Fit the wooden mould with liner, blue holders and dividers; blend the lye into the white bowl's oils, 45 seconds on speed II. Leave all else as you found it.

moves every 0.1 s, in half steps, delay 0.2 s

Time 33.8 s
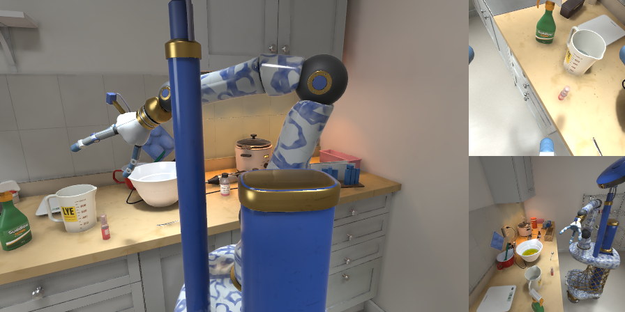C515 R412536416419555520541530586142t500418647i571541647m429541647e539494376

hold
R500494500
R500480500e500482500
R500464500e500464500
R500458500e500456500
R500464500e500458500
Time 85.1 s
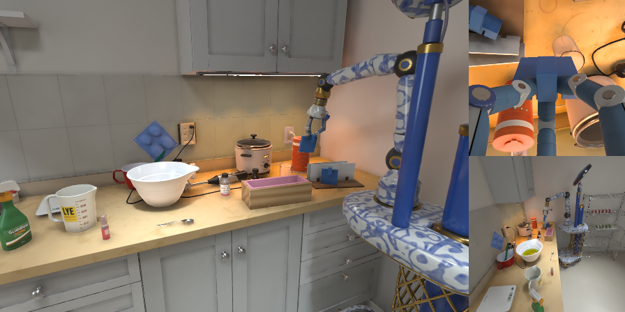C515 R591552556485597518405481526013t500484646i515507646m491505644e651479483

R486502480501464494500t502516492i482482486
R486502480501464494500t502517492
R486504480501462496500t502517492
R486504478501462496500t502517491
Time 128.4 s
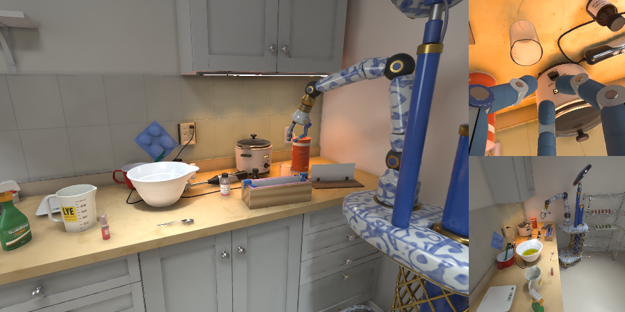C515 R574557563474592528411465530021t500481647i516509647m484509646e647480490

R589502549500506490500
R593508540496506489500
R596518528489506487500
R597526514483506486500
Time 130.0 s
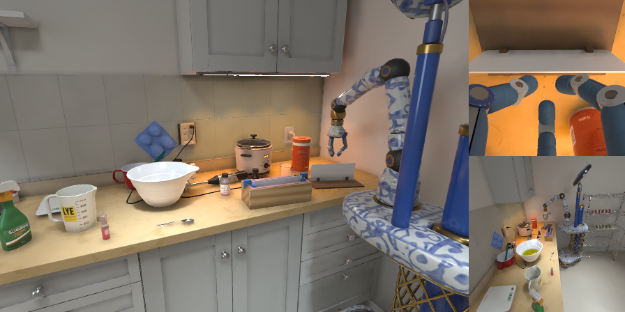C515 R630581574500600501411500545021t500481647i516509647m484509646e651483504

R500502500
R502518500498500500500
R502536500
R502546502
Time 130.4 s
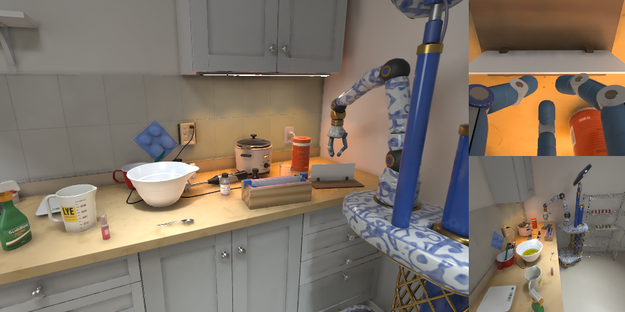C515 R630583574500600500411500545021t500481647i516509647m484509646e651483504

R502546500
R502538500
R500532500
R500526500
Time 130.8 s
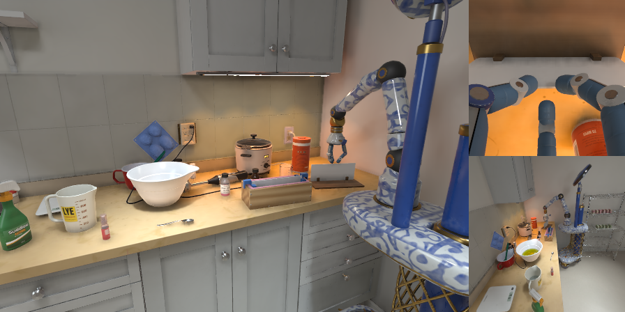C515 R630592574500600500411500545021t500481647i516509647m484509646e651485509

R500522500
R500514500
hold
hold
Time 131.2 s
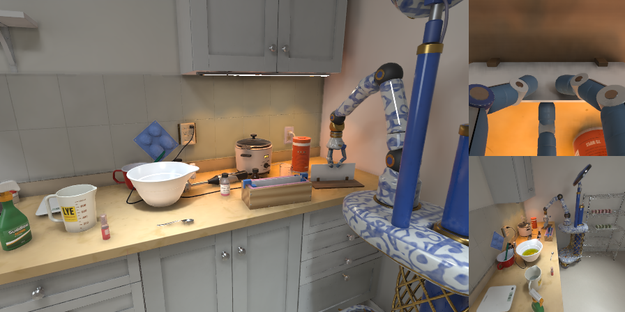C515 R630597574500600500411500545021t500481647i516509647m484509646e650486512

hold
Rt500506500i495497500m504498500
hold
Rt500506500m504498500
Rt500506500i495497500m504498500
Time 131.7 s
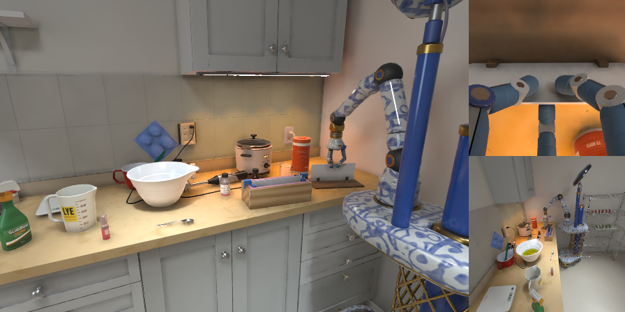C515 R630597574500600500411500545015t500485647i513508647m486508647e650486512

Rt500506500i495497500m504498500
Rt500506500i495497500m504498500
Rt500506500i494497500m504497500
Rt500505498i494497497m505497497
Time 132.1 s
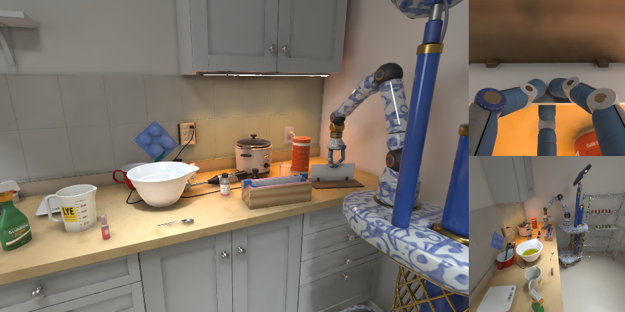C515 R630597574500600500411500545005t500491647i509505647m490507647e650486512

Rt500512492i485492489m515491489
Rt500519486i477487480m524486481
Rt500520486i475486479m526484480
Rm525485481
hold
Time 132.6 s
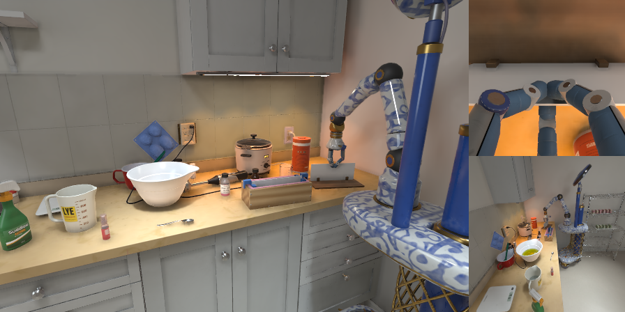C515 R630597574500600500411500545000t500494646i506503645m491506646e650486512

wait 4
R500490500
R500480500
R500474500
R500474500m524485482
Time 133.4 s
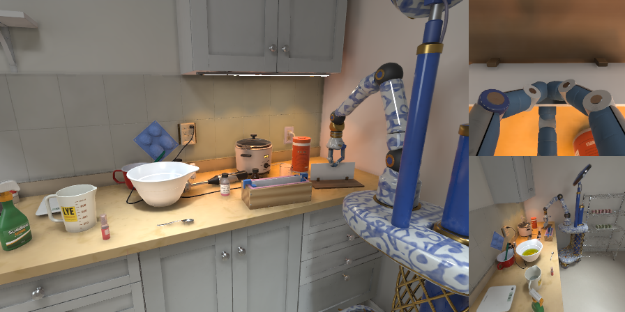C515 R630595574500600500411500545000t500494646i505503645m492506646e650486511

R500476500
R502480500
R502488500
hold
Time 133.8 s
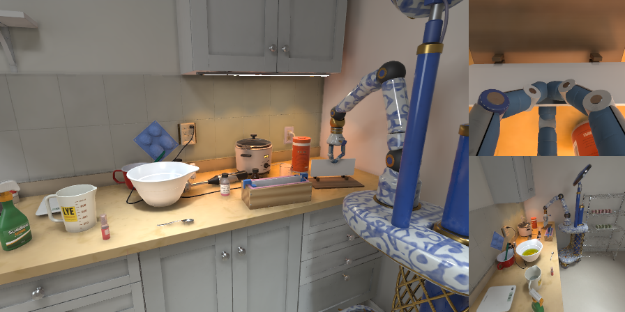C515 R630590574500600500411500545000t500494646i505503645m492506646e651485508

hold
hold
R500480500
R500458500
R500432500
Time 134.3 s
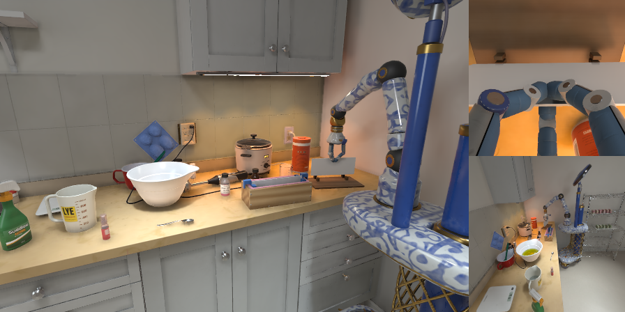C515 R630588574500600500411500545000t500494646i505503645m492506646e651484507

R498414498
R491408494
R480416487500498502500
R455442471502496502500
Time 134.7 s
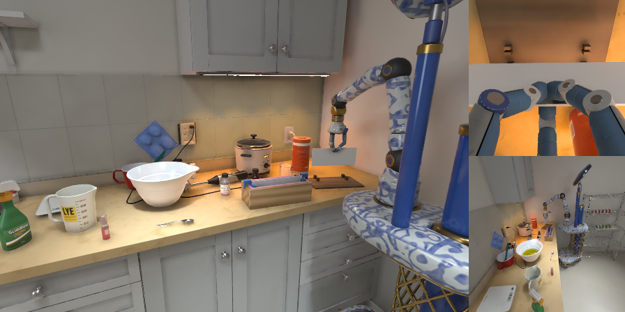C515 R629571574500600500411500545000t500494646i506503645m492506646e651482500

R430468457503494503500
R414486445503494503500
R410492444505494505500
R408494444505494505500
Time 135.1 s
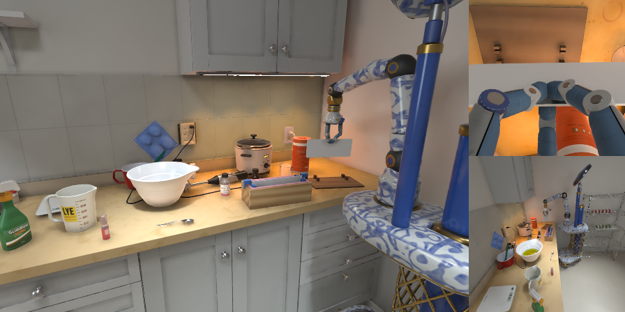C515 R616563565498600503409497541000t500494646i506503645m492506646e650480492

R409494442503494503500
R408496444502494502500
R406496444502494502500
R408498444502494502500
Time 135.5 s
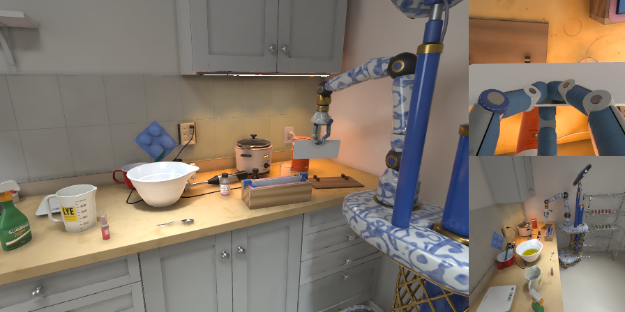C515 R596561553496600506407494537000t500494646i505503645m492506646e648480488

R409498442500492502500
R408498444498492500500
R406500444497494497500
R406500444497494497500e459516546
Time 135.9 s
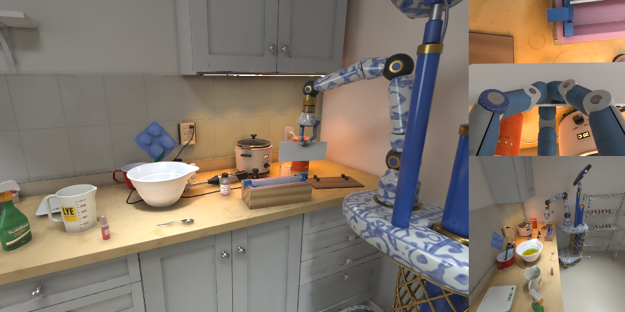C515 R576561541496600506405494532000t500494646i505503645m492506646e643481492

R408500446497494497500
R410500446497494497500
R410504444497494497500
R430516457497496497500
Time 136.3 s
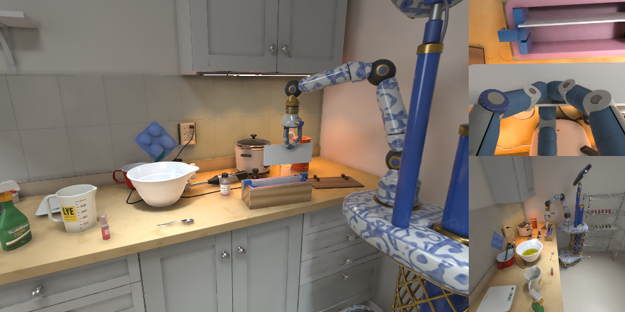C515 R556561529499600504404498528000t500494646i505503645m492506646e632486502

R455528473
R478534487498498501500
R493532494
R500518500
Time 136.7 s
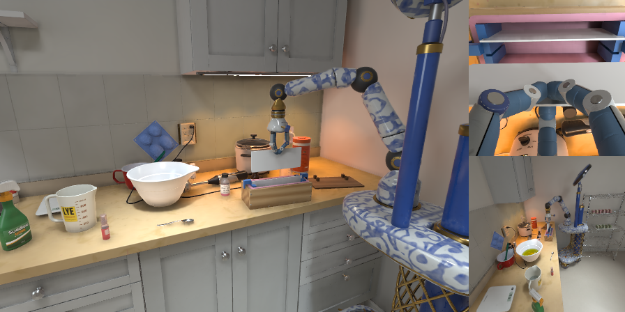C515 R544566522501600502403501526000t500494646i506503645m492506646e622491506

hold
R500500500
hold
hold
R502506500503500497500
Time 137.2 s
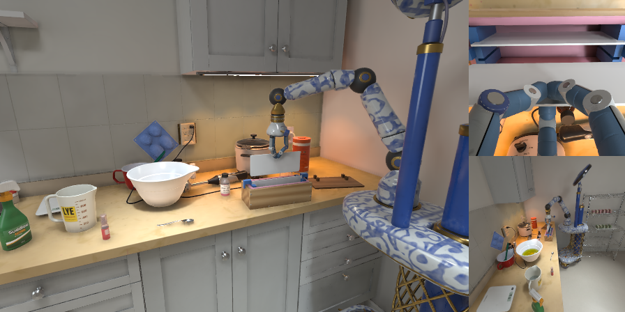C515 R544569522501600501403500526000t500494646i506503645m492506646e622491506

R500512500503500495500
R498516500504502493500
R498514500501502494500
R498508498501500496500
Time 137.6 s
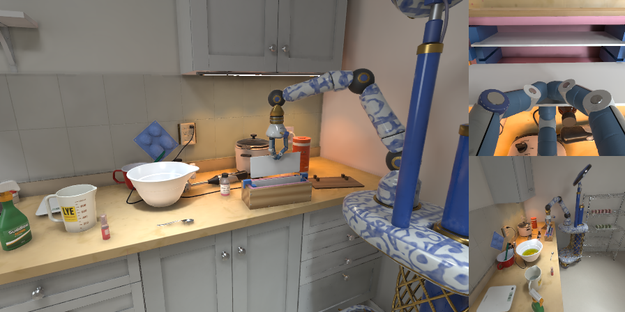C515 R544571522504600503404503526000t500494646i506503645m492506646e620492506

R500502500
hold
hold
hold
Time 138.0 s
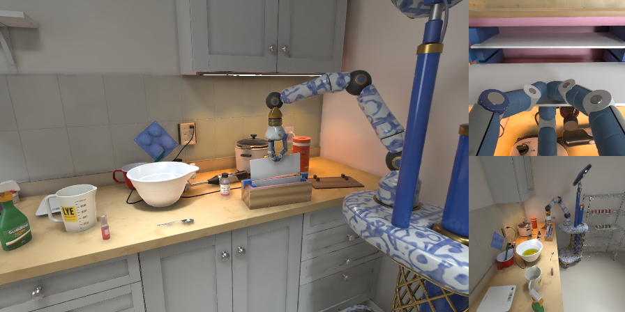C515 R544572522506600504404505526000t500494646i506503645m492506646e618493507

R502504500
R502508500500502500500
R500508502
R498508502
R498508500
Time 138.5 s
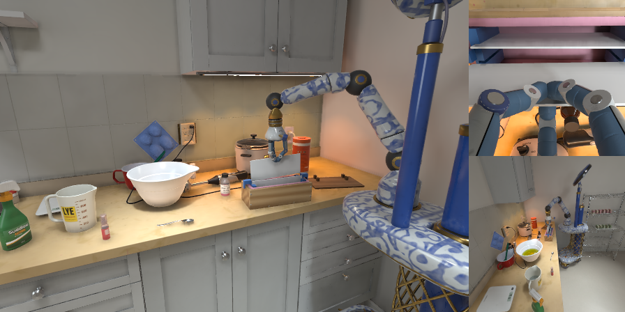C515 R544574522506600503404505527000t500494646i506503645m492506646e618493507

R498506500
R496504499
R494502499
R496502499499500504500
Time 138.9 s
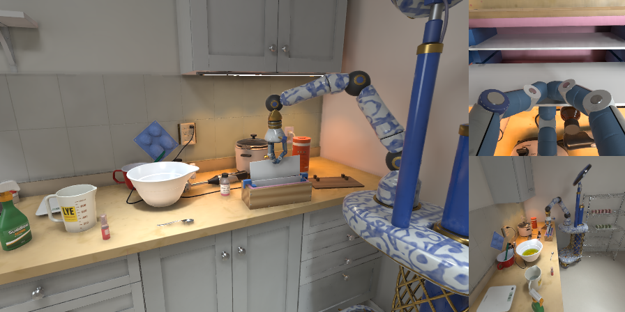C515 R543575522506600503404505527000t500494646i506503645m492506646e617494507

R502504500
R505504503499498506500
R503504503499498506500
R504506501499500504500
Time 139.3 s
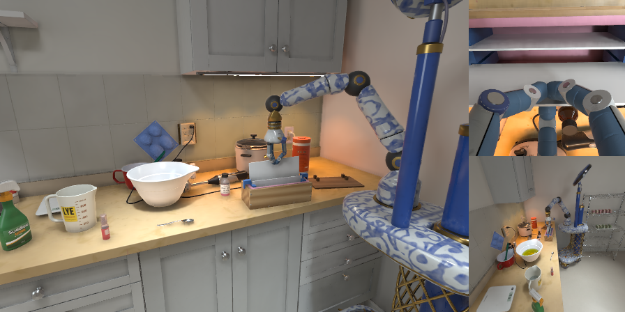C515 R543576522504600503404503527000t500494646i506503645m492506646e619493508

R504508501499500504500
hold
hold
hold
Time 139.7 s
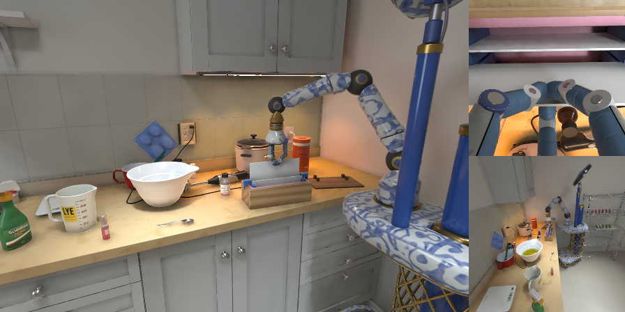C515 R544578522500600502404500526000t500494646i506503645m492506646e620492508

R500510498
R502520498
R502526500
R500530502
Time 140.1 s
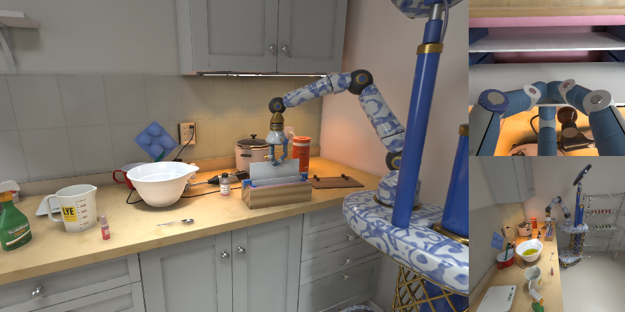C515 R544579522500600502404500526000t500494646i506503645m492506646e620493508

R500534500
R500536500
R500536500500500500500
R502536500
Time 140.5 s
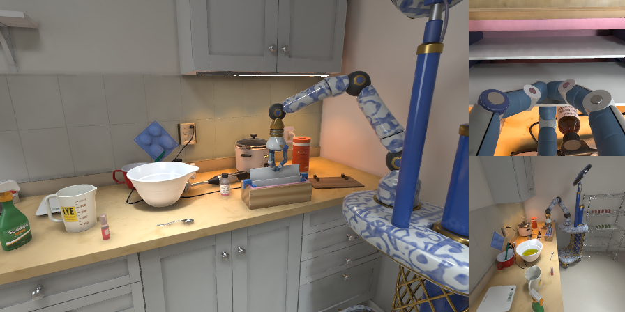C515 R544586522501600502404500526000t500494646i506503645m492506646e618494509

R500530500
R500522498
R500518498
R502514500
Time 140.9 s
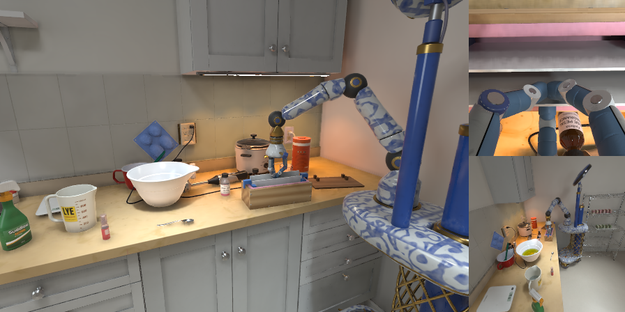C515 R544593522501600502404500526000t500494646i505503645m492506646e616496511

R500508500
R500502500
hold
hold
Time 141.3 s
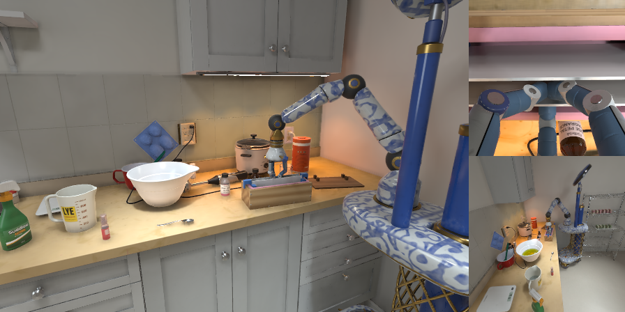C515 R544596522501600502404500526000t500494646i505503645m492505646e615497511

Rt500510494i487493491m513492492
Rt500501500i499500500m501500500
Rt500499500i501500500m499500500
Rt500499500i501501500m499501500
Rt500498499i501501499m499500499
Rt500498499i502501499m498501499
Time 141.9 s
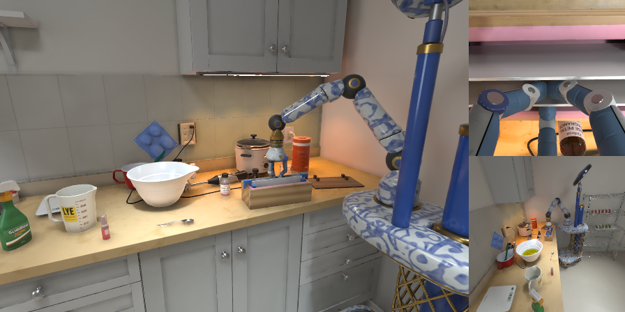C515 R544596522501600502404500526003t500492646i507504646m489507646e615497511

Rt500494500i505503500m495502500
Rt500493501i506504501m494503501
Rm497502501
Rm500500501
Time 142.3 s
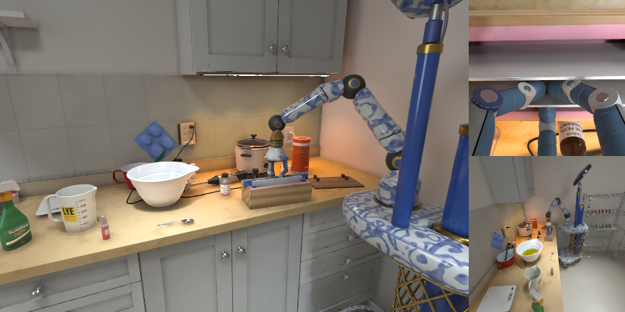C515 R544596522501600502404500526012t500487646i511506646m486509646e615497511

Rm502499500
Ri502501501
hold
hold
hold
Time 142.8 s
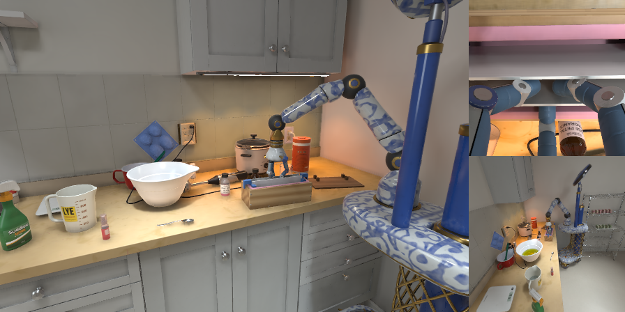C515 R544596522501600502404500526016t500484647i513509647m486508647e615497511

R500482500t500494500i508503500m495502500
R500464500t500489500i514506500m490505500
R500448500t500484500i516508500m486508500
R496440499502504500500t500482500i515509500m484509500
R488430497503510505500t500482500i514509500m483510500
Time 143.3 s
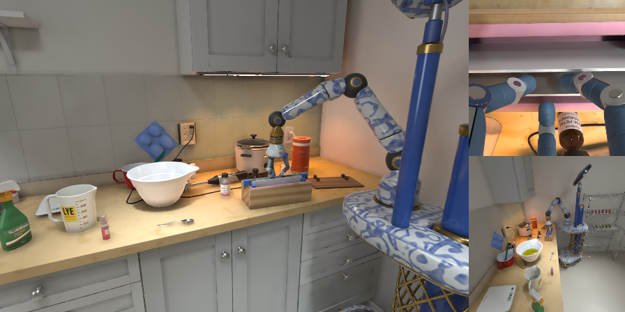C515 R544589522500600502404500526036t500474647i524513647m478512647e617495510

R479424495506516512500t500482500i515509500m483510500
R470420495507524516500t500482500i516509500m483510500
R466416496508528518500t500482500i516510500m483510500
R464418498510528519500t500482500i517510500m483510500
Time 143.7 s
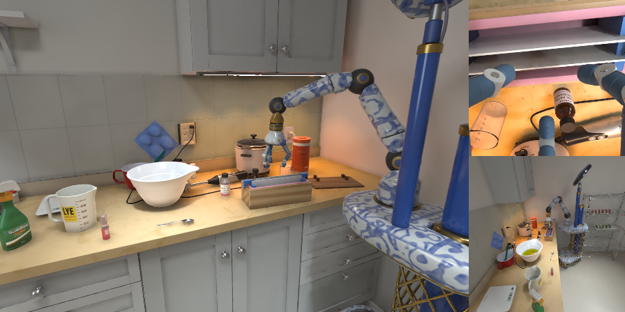C515 R539573522493600506408492538079t500452647i541524647m459524647e621491504

R464426496509528516500t500482500i517510500m484510500
R463452493507528514500t500482500i517509500m484509500
R460480495505530513500t500483499i515508499m485508499
R462494495502528511500
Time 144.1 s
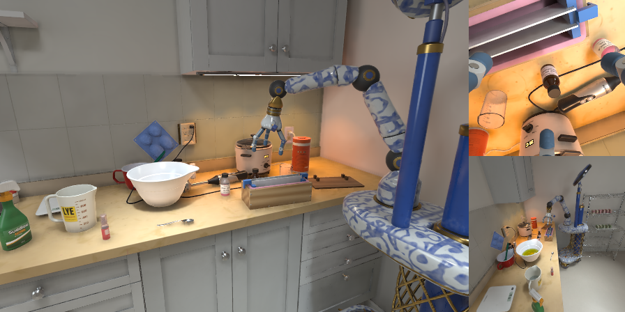C515 R531558521484598515420478555126t500429647i561535647m439535647e621489499

R470498495503524507500t500496500
R482502498501514504500t500498500i501501500m499501500
hold
hold
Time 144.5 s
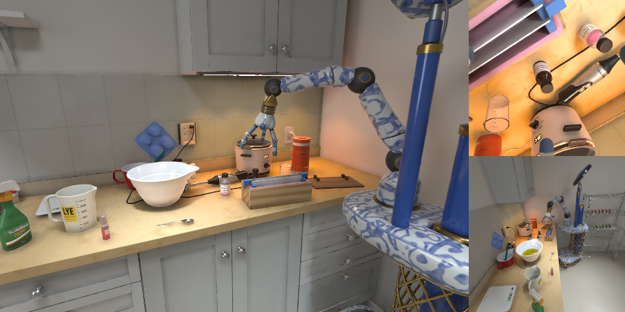C515 R524557520481596519432473568142t500418647i571541646m429541646e616491498

hold
Rt500501500
B500502500
B500505500
B500508500
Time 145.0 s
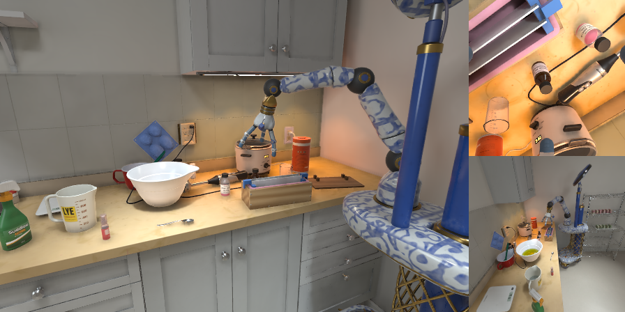C515 R524557520481596519432473568142t500418646i571541647m429541646e616491498

B500512500
B500515500
B500519500
B500522500
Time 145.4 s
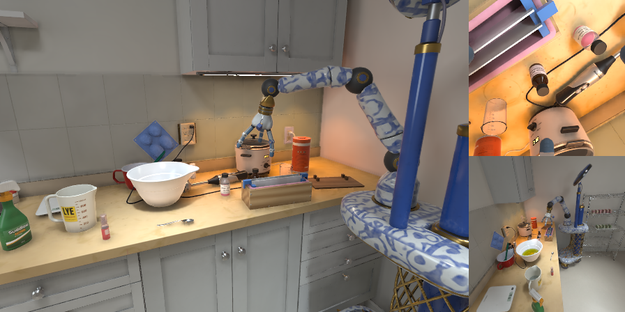C515 R521557519481596519432473568142t500418646i571541647m429541646e612491496

B500525500
B500527500
B500530500
B500533500
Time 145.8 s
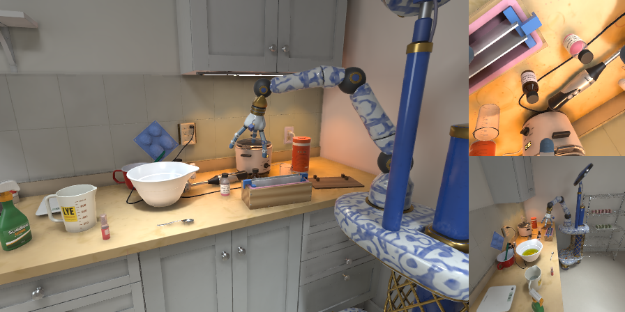C515 R511557515481596519432473568142t500418646i571541647m429541646e602491492

B501536500
B501538500
B500541500
B500543500
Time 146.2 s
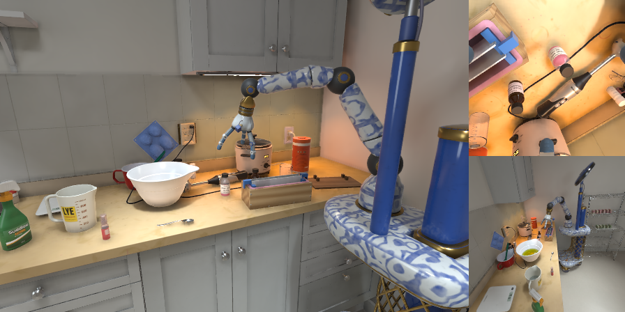C515 R498557509481596519432473568142t500418646i571541647m429541646e588491487

B500544500
B500546500
B500547500
B500549500
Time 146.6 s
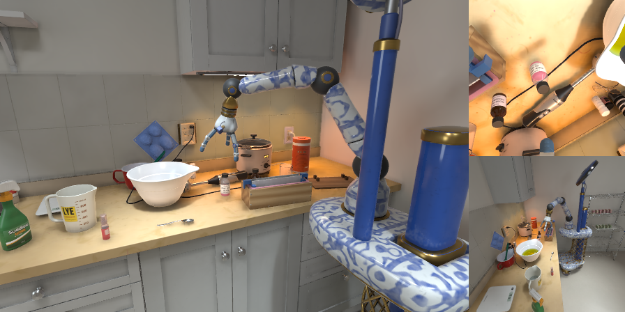C515 R481557502481596519432473568142t500418646i571541647m429541646e570491479

B500549500
B501550500
B501550500
B500551500
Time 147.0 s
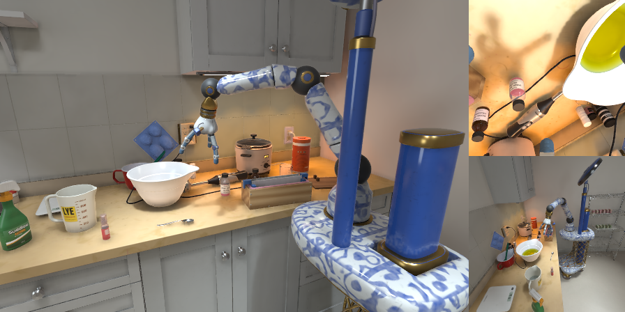C515 R461558494481596519432473568142t500418646i571541647m429541646e551491471

B500551500
R500498498 B500551500
B500550500
B500549500
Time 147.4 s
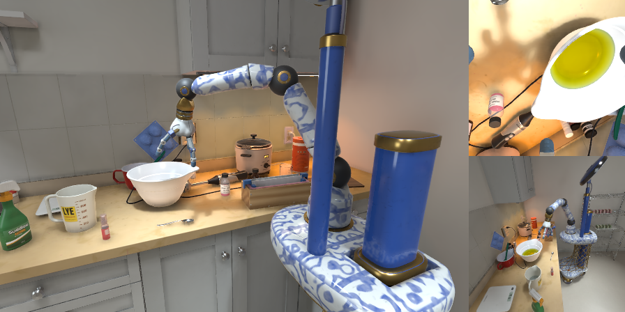C515 R440557485481596519432473568142t500418646i571541647m429541646e530491462

B501548500
B501548500
B500546500
B500544500
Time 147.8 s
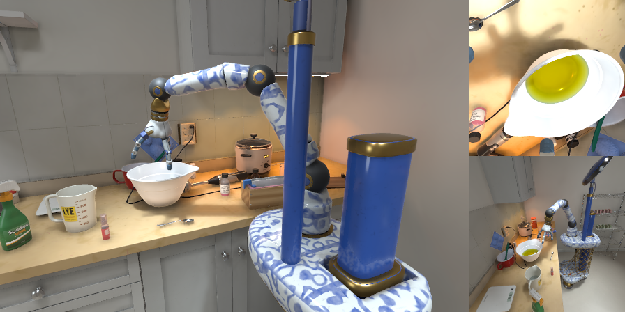C515 R421557477481596519432473568142t500418646i571541647m429541646e511491454

B500542500
B500540500
B500538500
B500536499
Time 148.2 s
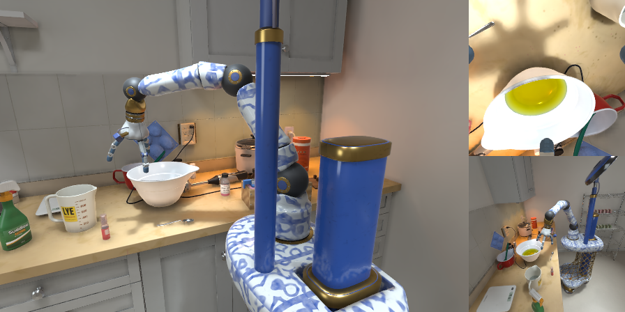C515 R403557470481596519432473568142t500418646i571541647m429541646e494491447

B500533500
B500530500
B500527500
B500524500
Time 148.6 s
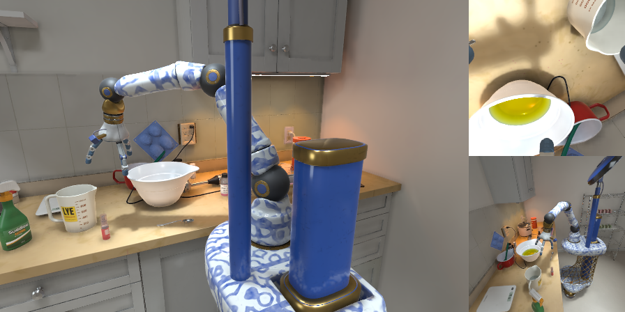C515 R389557464481596519432473568142t500418646i571541647m429541646e480491442

B501522500
B501519500
B500515500
B500511500
